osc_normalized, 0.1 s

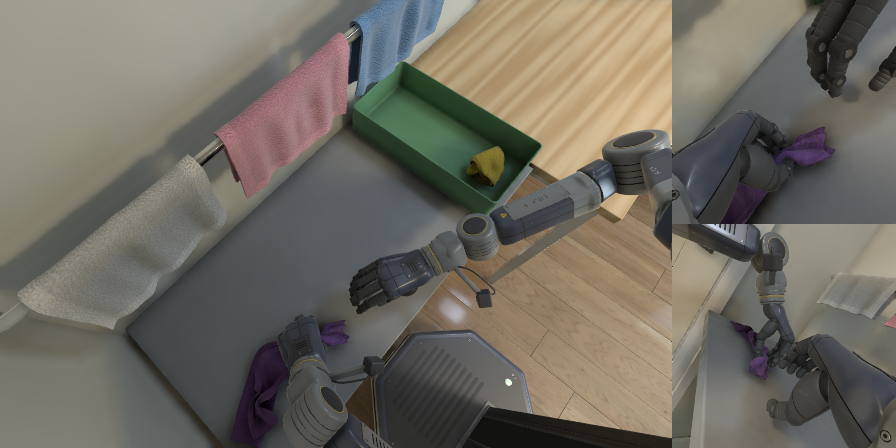R 371 34 54, 22 58 -79, 36 70 61, 45, tips 15 17 124, 21 77 125, 4 77 125, -13 78 122, -27 80 109. L 411 156 15, -1 -7 -100, -90 42 -2, 6, tips 16 -41 122, 20 -61 124, 4 -62 124, -13 -59 121, -28 -61 109. Camera 315 171 775, 28 -28 -92, -74 -67 -3

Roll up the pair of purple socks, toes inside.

[0.000, 0.000, 0.000, 0.000, 0.000, 0.000, 0.07, 0.000, 0.000, 0.000, 0.000, 0.000, 0.000, 0.000, 0.000, 0.000, 0.000, 0.000, 0.000, 0.000, 0.000, 0.000, 0.005, -0.002, 0.010, -0.013, 0.000, 0.000, 1.00, 0.000, 0.000, 0.000, 0.000, 0.000, 0.000, 0.000, 0.000, 0.000, 0.000, 0.000, 0.000, 0.000, 0.000, 0.000]
